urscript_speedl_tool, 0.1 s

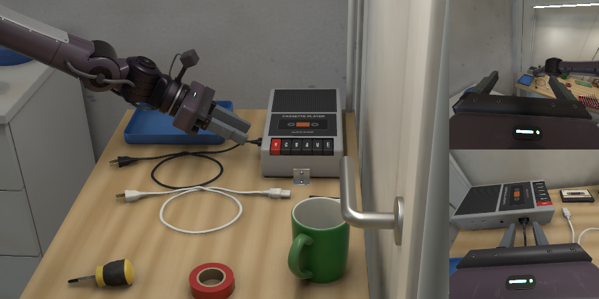R -7 574 1074, 86 50 -12, -13 0 -99, 36. L -749 188 1082, 96 7 27, 27 4 -96, 110. Camera 1427, -3 49 87, 100 7 0

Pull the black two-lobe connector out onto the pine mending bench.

speedl(in_tool([-0.007, 0.006, 0.071, 0.00, 0.00, 0.00]), a=5) # right
rq_move(172) # right
speedl(in_tool([0.000, 0.000, 0.000, 0.00, 0.00, 0.00]), a=5) # left
rq_move(0) # left
